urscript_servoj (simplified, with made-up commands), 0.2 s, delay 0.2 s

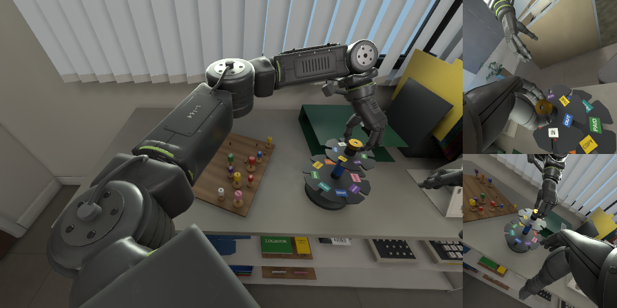R joints -52 144 54 105 120 -35 13, 508 -54 247, -13 12 -98, 71 70 0, 81, tips 13 -10 103, 18 89 104, 3 90 105, -11 90 102, -24 88 86. L joints 97 31 -92 60 129 -80 -69, 595 133 222, 0 0 -100, 11 99 0, 25, tips 13 -20 104, 20 -57 105, 5 -57 105, -9 -36 47, -18 -35 42. Torso joints 642. Base. Head 49 45. Camera 108 61 555, 46 54 -70, 76 -65 0
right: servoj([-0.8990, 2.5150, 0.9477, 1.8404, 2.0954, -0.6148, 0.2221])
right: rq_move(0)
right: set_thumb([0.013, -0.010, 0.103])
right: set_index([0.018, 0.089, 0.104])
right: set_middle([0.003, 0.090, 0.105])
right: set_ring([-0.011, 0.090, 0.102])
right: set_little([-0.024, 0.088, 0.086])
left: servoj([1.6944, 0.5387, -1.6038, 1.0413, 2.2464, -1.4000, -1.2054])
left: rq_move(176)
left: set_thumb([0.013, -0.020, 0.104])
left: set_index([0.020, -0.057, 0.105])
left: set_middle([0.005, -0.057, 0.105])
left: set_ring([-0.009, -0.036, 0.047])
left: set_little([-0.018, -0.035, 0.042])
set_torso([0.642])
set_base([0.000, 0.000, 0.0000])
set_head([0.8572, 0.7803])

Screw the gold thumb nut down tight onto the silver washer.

right: servoj([-0.8965, 2.5138, 0.9478, 1.8426, 2.0954, -0.6154, 0.2233])
left: servoj([1.8401, 0.7054, -1.7962, 1.4217, 2.0640, -0.9674, -0.4877])
left: rq_move(151)
left: set_thumb([0.013, -0.015, 0.104])
left: set_index([0.020, -0.063, 0.105])
left: set_middle([0.005, -0.063, 0.106])
set_base([0.000, 0.000, 0.0005])
set_head([0.8553, 0.7801])
